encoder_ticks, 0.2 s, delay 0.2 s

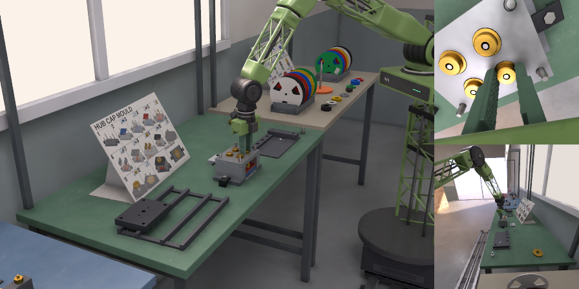R joints -12 60 85 0 35 74, 961 193 81, 0 -1 -100, -88 -48 1, 23. Torso joints 816. Base. Camera 1560 1771 788, -27 -89 -37, -95 30 -2
1910,2736,3015,2043,2444,2887,23,816,0,0,2048

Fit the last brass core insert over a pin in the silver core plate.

1910,2736,3014,2043,2445,2887,38,816,0,0,2048
